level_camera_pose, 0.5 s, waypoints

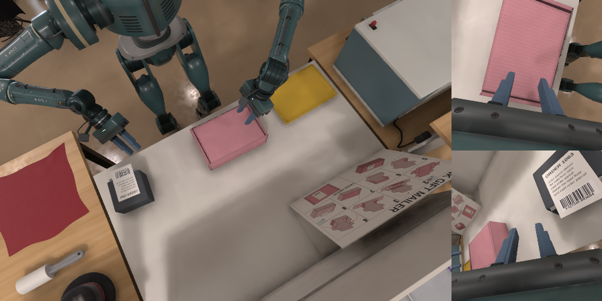R -344 827 276, 58 63 -52, -80 55 -23, 30. L 30 825 391, -36 91 -18, -50 -3 87, 41. Base. Camera 1826, -4 95 31, 100 4 0
R414707319558563448420555477030 L507706348464591482450497587041 B500500500

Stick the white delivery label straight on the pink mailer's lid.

R413707318557563447419555478030
